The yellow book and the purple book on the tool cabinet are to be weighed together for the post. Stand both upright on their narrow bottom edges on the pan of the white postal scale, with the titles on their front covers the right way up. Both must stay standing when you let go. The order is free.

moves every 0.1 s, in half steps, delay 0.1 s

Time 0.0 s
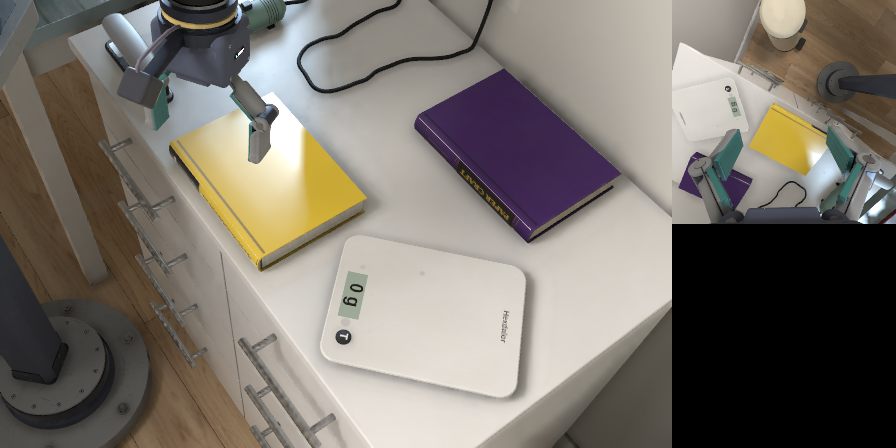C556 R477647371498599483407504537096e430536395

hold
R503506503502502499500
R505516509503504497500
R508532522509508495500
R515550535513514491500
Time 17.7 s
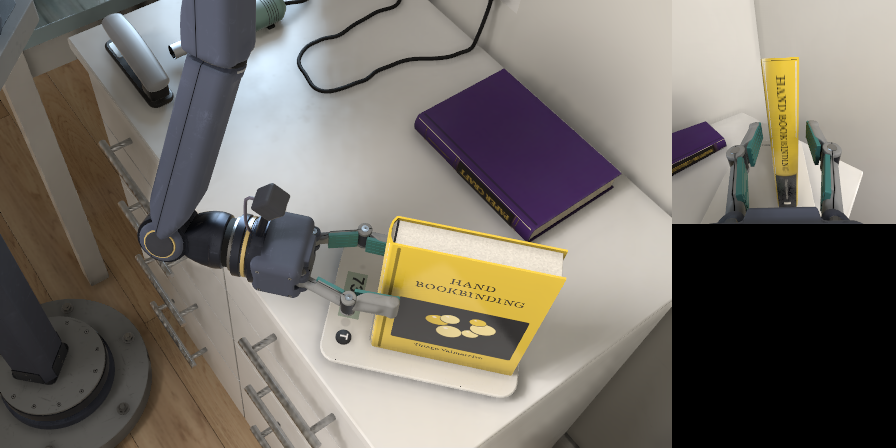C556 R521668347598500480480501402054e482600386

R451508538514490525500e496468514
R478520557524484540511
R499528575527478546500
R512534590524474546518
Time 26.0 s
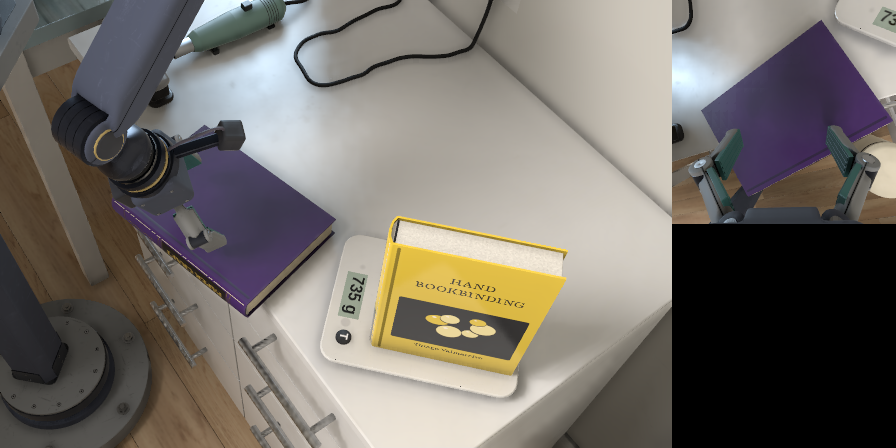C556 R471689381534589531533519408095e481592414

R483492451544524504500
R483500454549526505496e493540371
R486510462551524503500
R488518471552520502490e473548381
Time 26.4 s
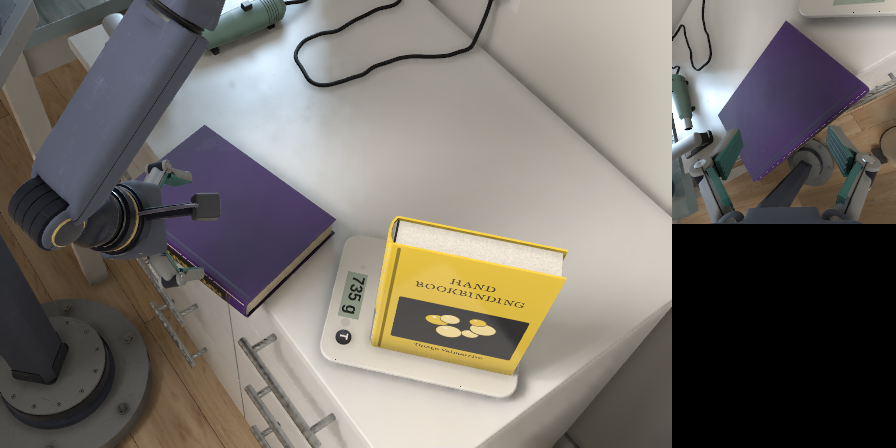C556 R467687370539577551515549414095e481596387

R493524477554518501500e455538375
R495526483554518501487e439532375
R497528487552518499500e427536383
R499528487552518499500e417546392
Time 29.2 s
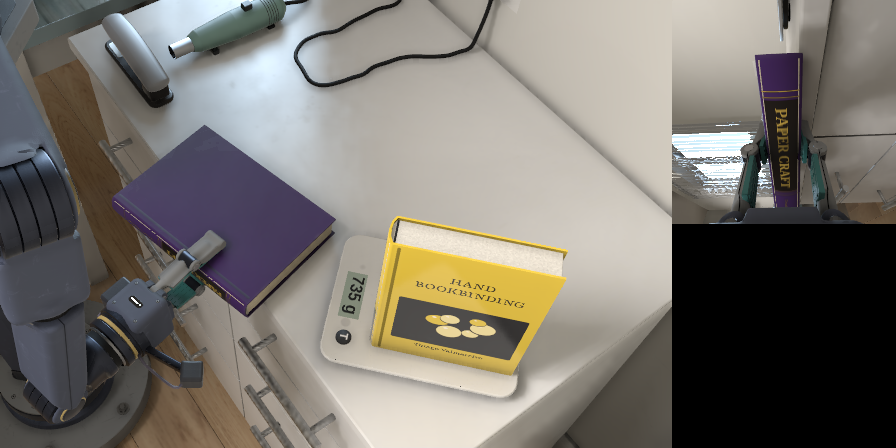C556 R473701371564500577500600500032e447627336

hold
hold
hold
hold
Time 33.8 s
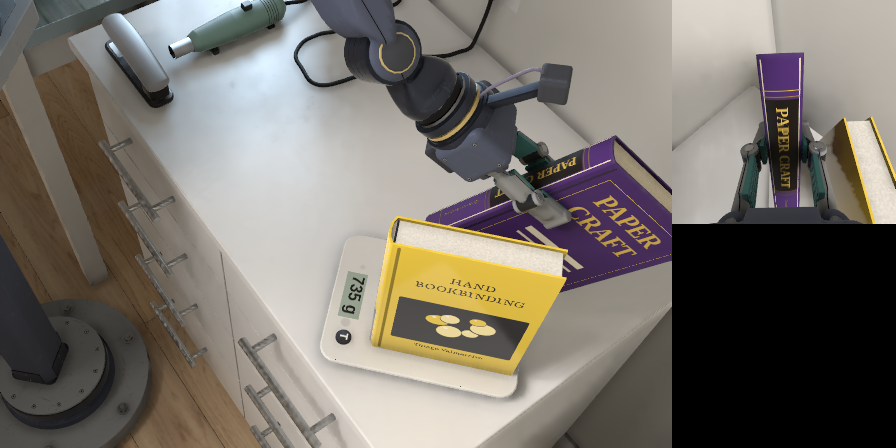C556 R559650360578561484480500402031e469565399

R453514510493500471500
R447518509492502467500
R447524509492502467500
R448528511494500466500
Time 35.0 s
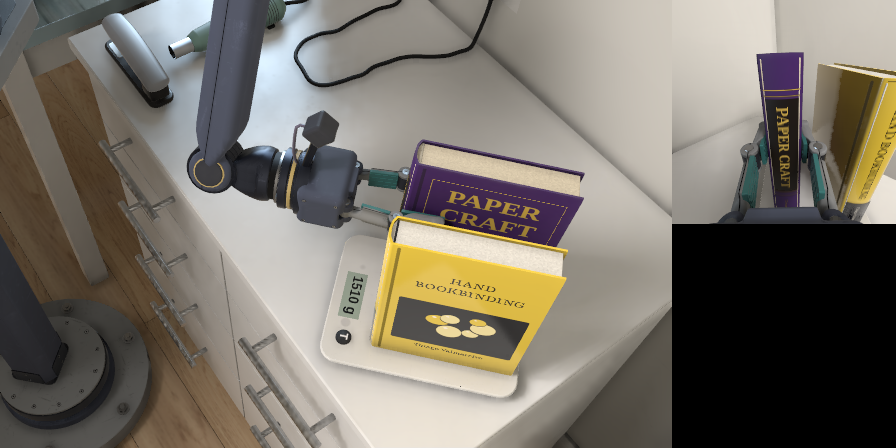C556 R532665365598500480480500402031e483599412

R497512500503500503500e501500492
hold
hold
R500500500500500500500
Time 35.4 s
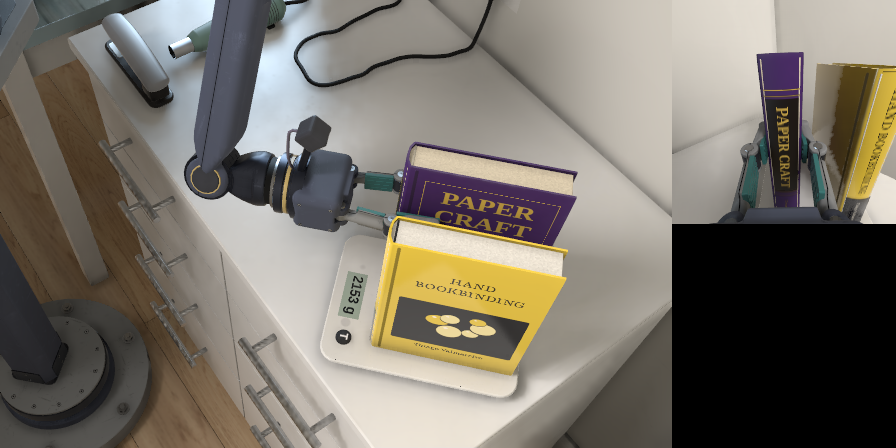C556 R532665365598498480480500402031e483601411

hold
hold
hold
R500500500500500500522
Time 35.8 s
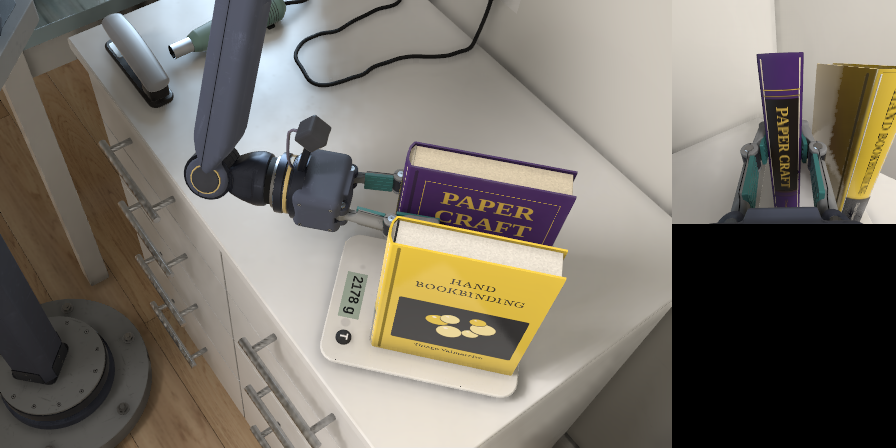C556 R532665365598498480480500402031e483601411

hold
hold
hold
hold
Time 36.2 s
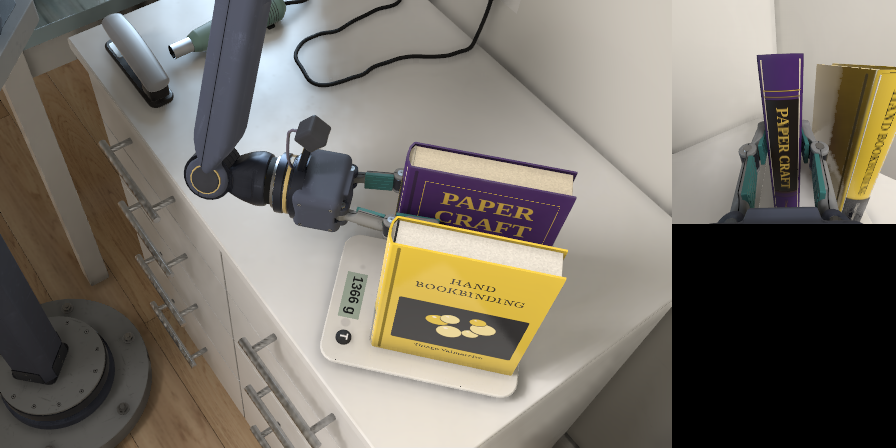C556 R532665365598497480480500402037e483601411

hold
hold
hold
R490500501e499504508
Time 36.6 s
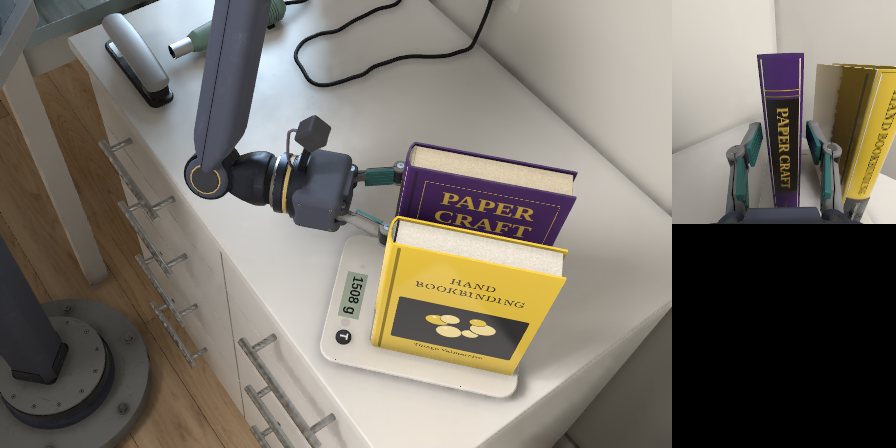C556 R532665365598498480480499402053e483601411

R479500503e500508518
R460498506e498512525
R443496510500502500506e498516537
R434490513500510500500e492514552
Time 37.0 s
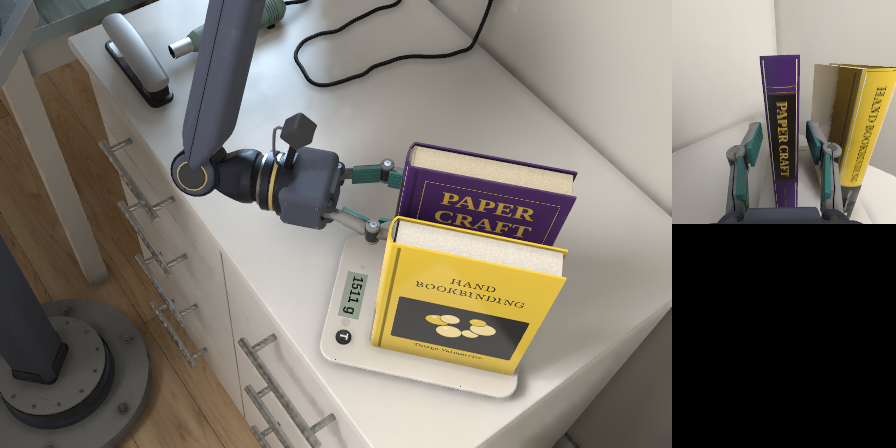C556 R527665366598498480480499402054e483602414

R438482511500520500516e486504566
R451476508499528498500e481486567
R464474505499532498525e478470559
R470474502500534500500e477456544
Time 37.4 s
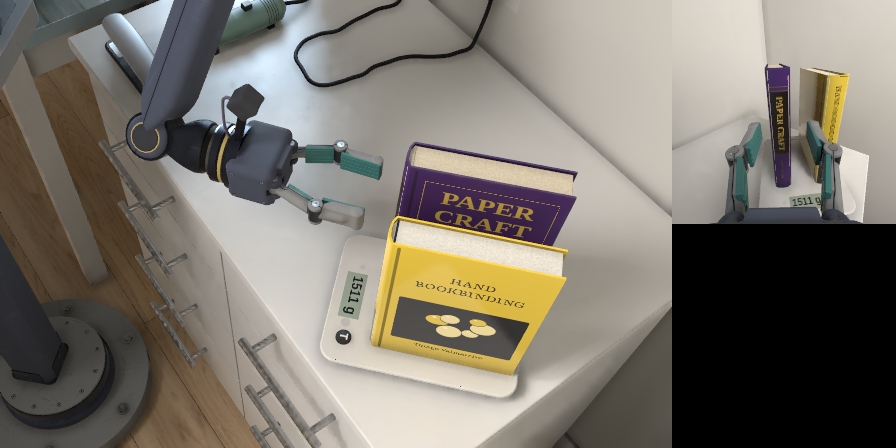C556 R514661368594498467467499406057e480603427

R473476502500536500523
R474476501500534500500
R477478501500530500509
R483486502500522500500
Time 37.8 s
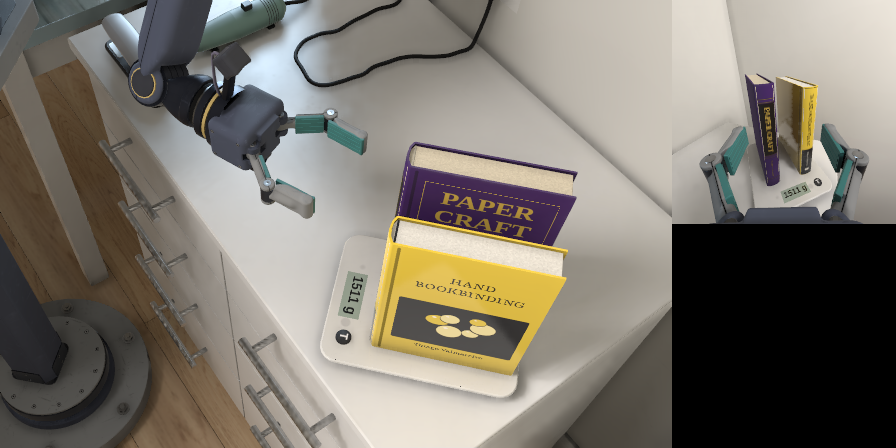C556 R507656369583498444444499417088e475592435

R489492502500512500500
R496496501500506500500
hold
hold
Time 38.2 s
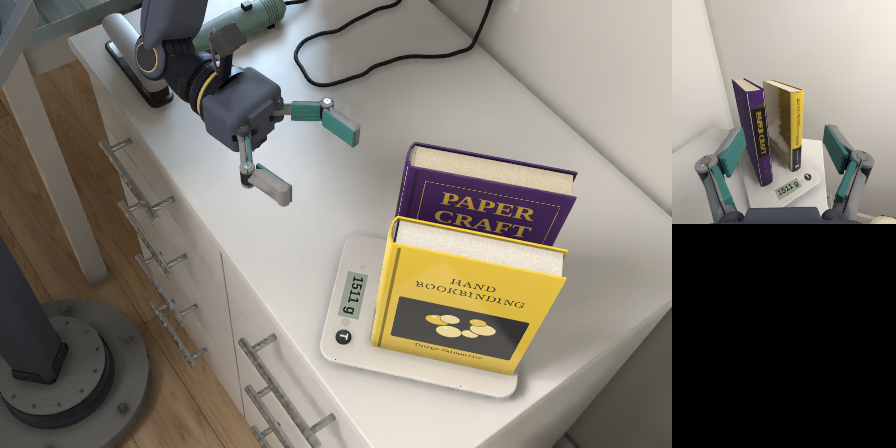C556 R505654369576499435435499424090e473587436

hold
hold
hold
hold
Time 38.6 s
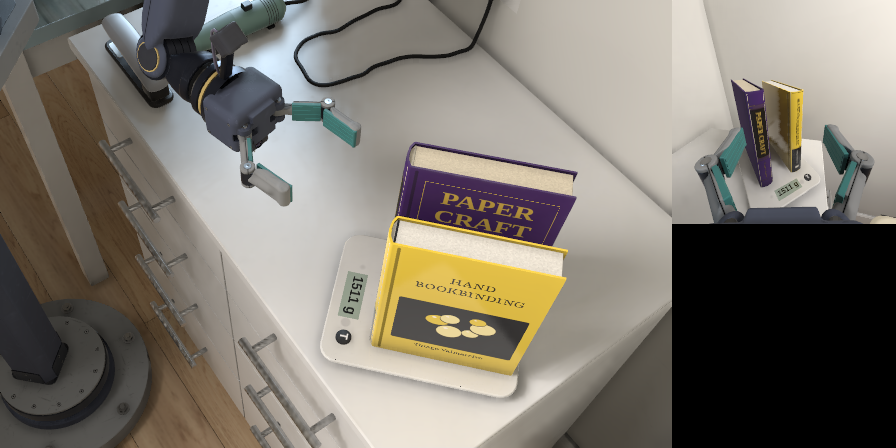C556 R505654369576498435435499424090e473587436

hold
hold
hold
hold
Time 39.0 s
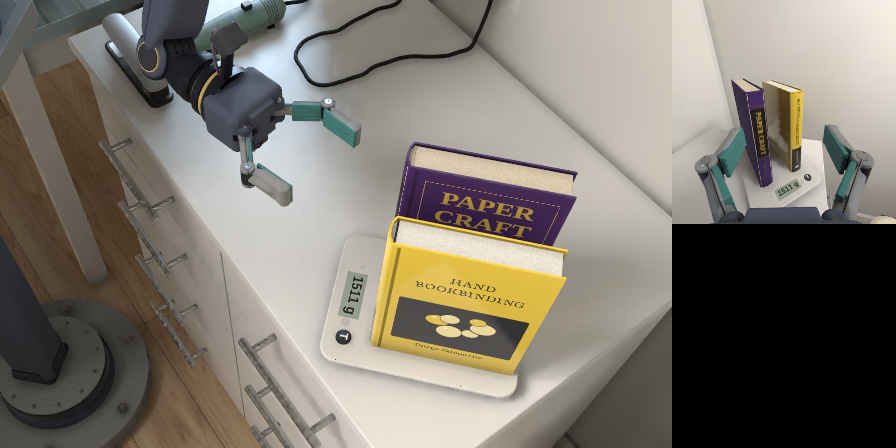C556 R505654369576498435435499424090e473587436

done
